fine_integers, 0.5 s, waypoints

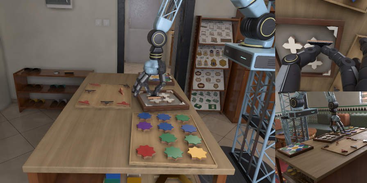R 600 124 84, 0 -1 -100, 98 20 0, 0, tips 0 -12 176, 30 100 174, 0 9 178, -30 99 174. Base. Camera 680 1173 466, 0 -94 -34, -100 -2 4
60027,12381,8431,19816,24363,-88,0,0,-1183,17550,3034,9983,17407,0,871,17795,-3034,9910,17403,0,0,0

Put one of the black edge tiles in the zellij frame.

57394,15253,6654,19742,24494,21,0,0,1316,16150,3034,9526,17581,0,-2930,15394,-3034,9545,17528,31,1,1
